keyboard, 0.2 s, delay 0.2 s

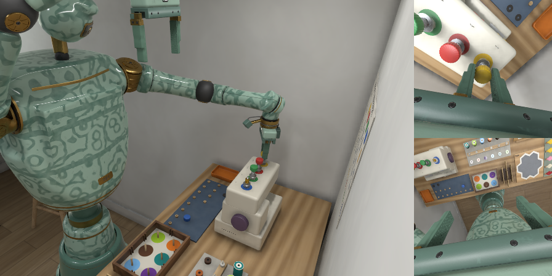R -101 135 669, 5 100 -3, -50 0 -87, 110. L 249 567 965, 0 100 -1, 6 1 100, 27. Base. Camera 847, 2 46 89, 100 -4 0

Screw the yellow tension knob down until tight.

L> z15
